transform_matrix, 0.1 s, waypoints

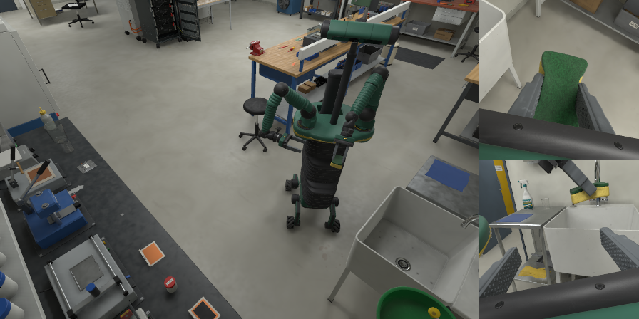R 317 -245 193, 35 93 -9, 93 -33 13, 110. L 479 -50 237, 62 -23 -75, -35 -94 0, 44. Base. Camera 1694 -498 1328, -73 -8 -68, -10 99 -1
right matrix: -0.088 0.934 0.345 0.317 0.125 -0.333 0.934 -0.245 0.988 0.125 -0.088 0.193; gripper: 0.110
left matrix: 0.700 -0.349 0.624 0.479 -0.260 -0.937 -0.232 -0.050 0.666 0.000 -0.746 0.237; gripper: 0.044
base: 0.000 0.000 0.000

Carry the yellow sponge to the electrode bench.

left matrix: 0.697 -0.360 0.621 0.479 -0.271 -0.933 -0.237 -0.050 0.664 -0.003 -0.748 0.237; gripper: 0.042
base: 0.049 -0.118 -0.069
